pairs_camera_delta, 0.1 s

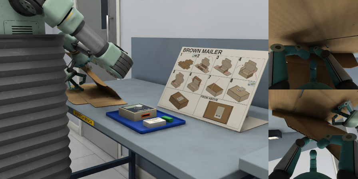R -222 -111 1367, 27 45 85, -54 -66 52, 10, tips 0 1 146, 17 9 108, -17 10 108. L -300 1 1582, 66 75 9, -35 20 92, 13, tips 0 -6 143, 16 -9 108, -16 -10 108. Base. Camera 1125, 0 -98 -20

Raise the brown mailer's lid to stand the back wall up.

R: position x=-2 y=+3 z=+1 rotation rx=-0.3 ry=+0.1 rz=+0.0 thumb thumb_x=+0 thumb_y=+1 thumb_z=+0 index index_x=+0 index_y=+1 index_z=+1 middle middle_x=+0 middle_y=-1 middle_z=+0 | L: position x=-4 y=+21 z=+2 rotation rx=-0.1 ry=+0.0 rz=+1.9 grip=+18 thumb thumb_x=+0 thumb_y=+38 thumb_z=+14 index index_x=+0 index_y=+0 index_z=+0 middle middle_x=+0 middle_y=+0 middle_z=+0 | base forward=+0 left=+0 turn_left=+0.0
